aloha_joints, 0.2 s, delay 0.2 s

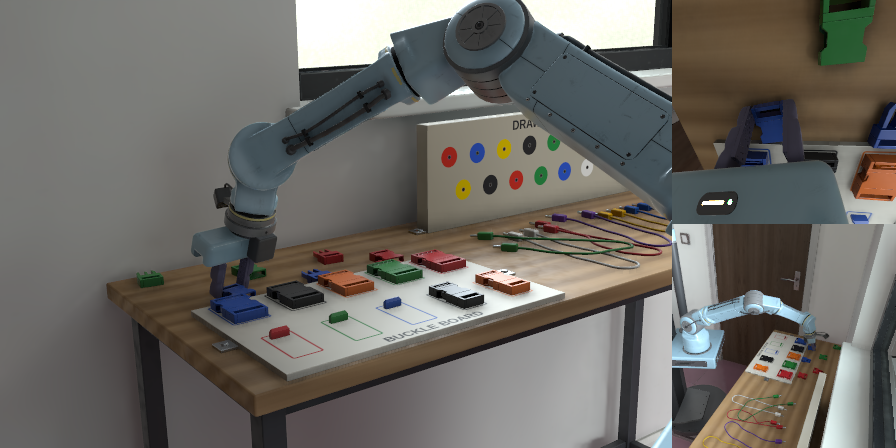R joints 21 58 37 72 143 -52 53, 758 -39 817, 34 -6 -94, -18 -98 0, 33. Torso joints 430. Base. Camera -1 738 1160, 58 -78 -24, -80 -60 -3
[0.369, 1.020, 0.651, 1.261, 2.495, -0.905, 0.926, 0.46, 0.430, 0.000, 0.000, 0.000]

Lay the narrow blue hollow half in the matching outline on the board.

[0.396, 0.953, 0.666, 1.317, 2.524, -0.923, 0.935, 0.32, 0.430, 0.000, 0.000, 0.000]
